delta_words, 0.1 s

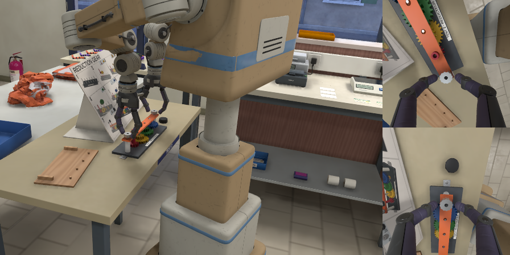R -112 512 1364, 0 100 0, 96 0 -27, 35, tips 0 -26 146, 0 25 146. L -180 512 1130, 0 100 0, 77 0 -63, 35, tips 0 26 146, 0 -25 146. Base. Camera 594, 3 39 92, 100 -7 0

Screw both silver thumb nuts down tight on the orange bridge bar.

R up 1 away 1 ccw 28 open 1t500500500i500500500 L right 0t500500500i500499500 B500500500
